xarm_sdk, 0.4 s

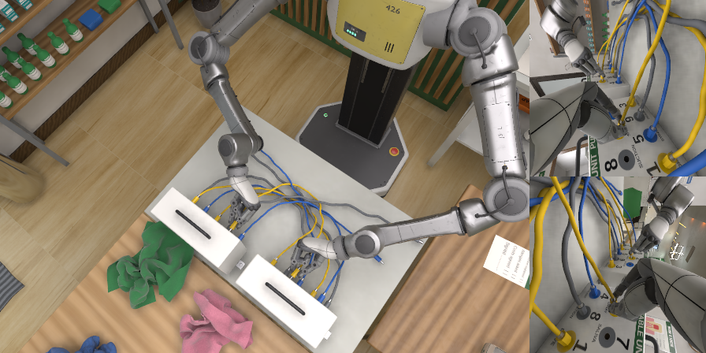R 715 -81 108, 82 -4 -57, 5 100 0, 2, tips 16 37 135, 20 61 137, 7 49 67, -12 47 59. L 732 150 105, 82 -7 -57, 9 100 1, 1, tips 16 -38 135, 20 -63 137, 7 -49 67, -12 -47 59. Base. Camera 852 227 1252, -25 -26 -93, -56 83 -8
right.set_servo_cartesian([714.8, -80.7, 108.2, -179.9, 55.1, 177.2])
right.set_gripper_position(17)
right.move_thumb(16.2, 36.8, 134.9)
right.move_index(20.0, 61.4, 137.2)
right.move_middle(7.2, 48.8, 66.8)
right.move_ring(-11.6, 47.2, 59.3)
left.set_servo_cartesian([732.4, 150.1, 105.5, 179.5, 54.9, 174.3])
left.set_gripper_position(12)
left.move_thumb(16.5, -38.3, 134.8)
left.move_index(19.6, -63.1, 136.6)
left.move_middle(7.3, -48.8, 66.7)
left.move_ring(-11.6, -46.8, 59.3)
base.move(0.0, 0.0, 0.0)

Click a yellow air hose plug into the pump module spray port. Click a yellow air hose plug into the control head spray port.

right.set_servo_cartesian([722.6, -81.2, 108.9, -179.9, 55.1, 177.2])
right.set_gripper_position(0)
right.move_thumb(22.2, 62.7, 125.9)
right.move_index(21.9, 35.2, 126.2)
right.move_middle(7.2, 48.8, 67.8)
right.move_ring(-11.6, 47.2, 60.3)
left.set_servo_cartesian([739.4, 148.5, 107.4, 179.5, 54.9, 174.3])
left.set_gripper_position(0)
left.move_thumb(21.5, -63.4, 124.8)
left.move_index(21.6, -36.0, 124.5)
left.move_middle(7.3, -48.8, 67.7)
left.move_ring(-10.6, -46.8, 60.3)
base.move(-0.1, 0.0, 0.0)
